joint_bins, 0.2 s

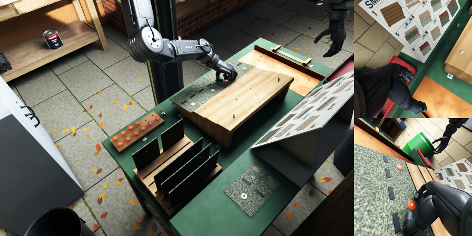R joints 51 29 -113 104 -12 -52 80, 379 -4 894, 19 1 -98, 74 66 15, 19, tips 14 18 91, 14 62 91, 5 36 61, -8 33 55, -18 33 48. L joints 55 33 -46 57 62 -74 -8, 616 280 1037, -34 0 -94, -88 34 32, 60, tips 12 -3 105, 18 -75 105, 3 -76 105, -10 -76 102, -23 -76 91. Torso joints 925. Base. Camera 892 -677 1625, -53 38 -76, 65 75 -8

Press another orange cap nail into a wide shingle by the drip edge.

130 130 128 134 130 125 126 88 128 127 127 128 130 128 128 128 128 128 128 128 128 128 128 128 128 128 129 128 128 128 190 128 128 128 128 128 128 128 128 128 128 128 128 128 128 128 128 128 128 128
